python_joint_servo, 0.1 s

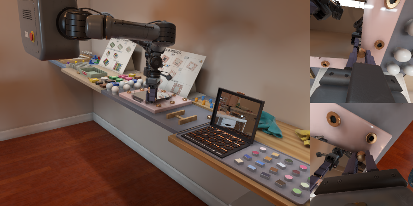R joints 87 30 -106 93 -72 -4 25, 489 -163 58, 0 0 -100, -80 -60 0, 27. L joints 90 -9 -128 43 -62 27 -35, 605 18 58, 0 0 -100, 8 100 0, 27. Torso joints 497. Base. Camera -419 -1295 543, 59 73 -33, 79 -62 5
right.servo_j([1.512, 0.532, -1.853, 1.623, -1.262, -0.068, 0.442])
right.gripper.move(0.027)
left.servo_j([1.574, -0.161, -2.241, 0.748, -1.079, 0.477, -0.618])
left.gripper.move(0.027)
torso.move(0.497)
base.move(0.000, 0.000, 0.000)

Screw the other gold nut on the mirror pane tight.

right.servo_j([1.499, 0.535, -1.833, 1.620, -1.275, -0.077, 0.864])
right.gripper.move(0.021)
left.servo_j([1.579, -0.159, -2.252, 0.757, -1.069, 0.483, -1.001])
left.gripper.move(0.021)
